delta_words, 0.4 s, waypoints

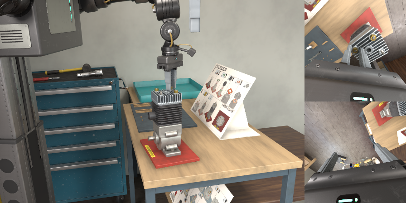R 98 21 679, 0 100 0, 12 0 99, 110. L 63 256 1054, 0 100 0, -59 0 -80, 23. Base. Camera 518, -1 29 96, 100 4 0

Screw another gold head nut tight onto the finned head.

R right 0 L near 1 ccw 51 B500500500
